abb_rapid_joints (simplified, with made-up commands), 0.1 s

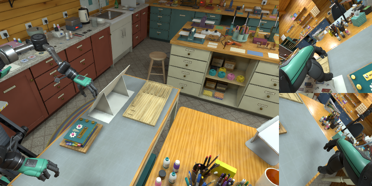R joints 32 50 -34 109 41 -64 23, 523 -227 187, 10 1 -100, 96 26 10, 63, tips 15 8 125, 23 85 126, 6 85 126, -10 40 66, -21 39 60. L joints 102 68 -108 111 49 -41 55, 557 237 282, 27 -3 -96, -95 17 -27, 62, tips 15 -8 124, 24 -85 125, 7 -85 125, -10 -40 66, -22 -39 60. Torso joints 351. Base. Camera 991 -572 977, -12 78 -61, 99 16 1
T_ROB_R: MoveAbsJ [31.6,50.4,-33.8,109.1,41.4,-63.9,23.4], v10, fine, tool0;
T_ROB_R: g_MoveTo 62.5;
T_ROB_R: Set_thumb [14.6,7.6,124.7];
T_ROB_R: Set_index [23.4,85.2,125.5];
T_ROB_R: Set_middle [6.3,85.1,125.6];
T_ROB_R: Set_ring [-9.9,40.3,66.1];
T_ROB_R: Set_little [-21.2,39.2,59.9];
T_ROB_L: MoveAbsJ [102.3,68.0,-108.3,111.1,49.1,-41.0,54.7], v10, fine, tool0;
T_ROB_L: g_MoveTo 62.0;
T_ROB_L: Set_thumb [14.8,-8.2,123.9];
T_ROB_L: Set_index [23.6,-85.2,125.5];
T_ROB_L: Set_middle [6.7,-85.3,125.1];
T_ROB_L: Set_ring [-10.0,-40.1,66.1];
T_ROB_L: Set_little [-21.6,-38.8,60.1];
Set_torso [351.1];
Set_base [0.0,0.0,0.0];

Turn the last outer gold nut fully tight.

T_ROB_R: MoveAbsJ [32.1,50.7,-33.6,108.5,42.4,-64.5,22.6], v80, fine, tool0;
T_ROB_R: Set_thumb [14.7,7.7,124.8];
T_ROB_R: Set_index [23.4,85.4,125.5];
T_ROB_R: Set_middle [6.2,85.3,125.6];
T_ROB_R: Set_ring [-10.0,40.6,65.7];
T_ROB_R: Set_little [-21.3,39.3,59.5];
T_ROB_L: MoveAbsJ [102.3,68.0,-108.3,110.9,49.2,-40.9,54.7], v10, fine, tool0;
T_ROB_L: g_MoveTo 61.8;
T_ROB_L: Set_thumb [14.8,-9.0,124.1];
T_ROB_L: Set_index [23.6,-85.4,125.5];
T_ROB_L: Set_middle [6.7,-85.4,125.0];
T_ROB_L: Set_ring [-10.0,-40.2,65.9];
T_ROB_L: Set_little [-21.4,-38.7,60.1];
